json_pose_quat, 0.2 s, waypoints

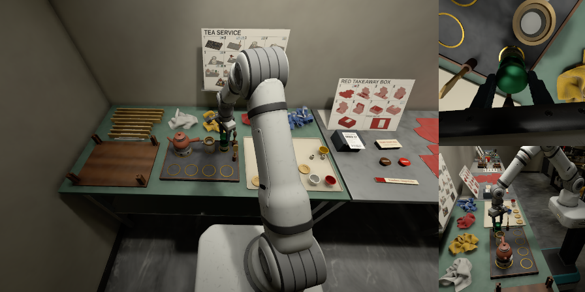R 619 140 127, -1 0 -100, 83 56 0, 47. Base. Camera 1 153 806, 63 1 -78, 2 -100 0
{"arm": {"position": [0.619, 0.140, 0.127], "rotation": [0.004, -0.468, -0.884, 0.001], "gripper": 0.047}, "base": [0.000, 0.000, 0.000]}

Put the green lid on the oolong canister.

{"arm": {"position": [0.619, 0.140, 0.110], "rotation": [0.003, -0.463, -0.886, 0.001], "gripper": 0.038}, "base": [0.001, 0.000, 0.000]}
